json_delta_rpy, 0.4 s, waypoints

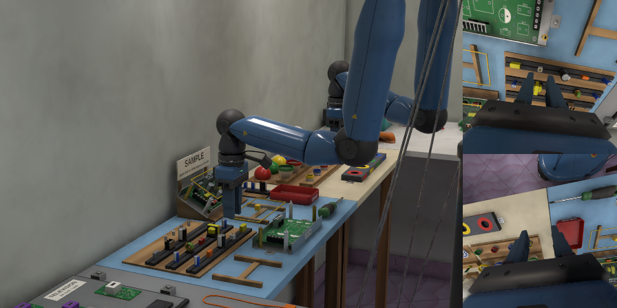R 370 -305 157, 0 0 -100, -9 100 0, 45. L 442 214 88, 0 0 -100, -8 100 0, 26. Base. Camera -392 1637 650, 49 -84 -24, -86 -50 -1

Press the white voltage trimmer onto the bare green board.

{"right": {"position": {"x": 0.0, "y": 0.1, "z": -37.7}}, "left": {"position": {"x": 0.0, "y": 0.0, "z": -37.6}}, "base": {"forward": 0.0, "left": 0.1, "turn_left": 0.0}}
